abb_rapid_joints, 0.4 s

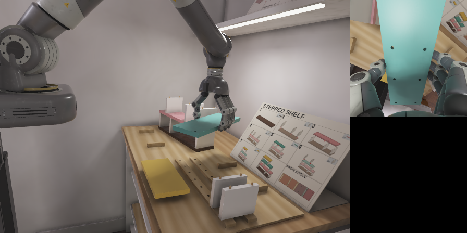R joints 22 38 18 95 -31 58 57, 641 -89 207, 1 -2 -100, 36 -93 2, 104, tips 0 -66 176, 30 61 178, 0 61 178, -30 61 178. Torso joints 859. Base. Camera 122 -715 419, 48 84 -25, 88 -48 6
MoveAbsJ [21.6,37.8,18.2,94.6,-31.4,57.8,56.9], vmax, fine, tool0;
g_MoveTo 103.5;
Set_thumb [0.0,-66.1,175.6];
Set_index [30.3,60.7,178.1];
Set_middle [0.0,60.7,178.1];
Set_ring [-30.3,60.6,177.9];
Set_torso [859.1];
Set_base [0.0,0.0,0.0];

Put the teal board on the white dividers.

MoveAbsJ [13.1,32.4,13.1,98.7,-26.2,58.5,84.0], vmax, fine, tool0;
g_MoveTo 88.9;
Set_thumb [0.0,-30.2,172.7];
Set_index [30.3,41.6,177.9];
Set_middle [0.0,42.6,177.9];
Set_ring [-30.3,40.4,177.5];
Set_base [-0.1,0.0,0.0];
